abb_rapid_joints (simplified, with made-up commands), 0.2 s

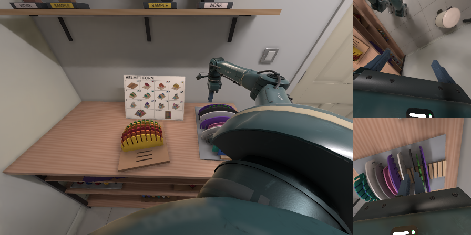R joints 67 77 -65 55 -96 89 -64, 401 -664 180, -1 -1 -100, 65 -76 0, 13. L joints 169 73 -126 119 -51 115 -131, 270 330 458, 1 0 -100, 0 100 0, 110. Torso joints 468. Base. Head -45 41. Camera 89 -60 585, 54 -54 -65, -71 -71 0
T_ROB_R: MoveAbsJ [66.5,76.8,-64.8,54.9,-96.2,89.0,-63.7], v10, fine, tool0;
T_ROB_R: g_MoveTo 12.8;
T_ROB_L: MoveAbsJ [169.2,72.6,-125.6,119.4,-50.9,114.9,-131.4], v10, fine, tool0;
T_ROB_L: g_MoveTo 110.0;
Set_torso [468.1];
Set_base [0.0,0.0,0.0];
Set_head [-44.9,40.5];

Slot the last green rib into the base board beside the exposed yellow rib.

T_ROB_R: MoveAbsJ [66.6,77.4,-64.5,46.4,-96.6,88.9,-73.5], v300, fine, tool0;
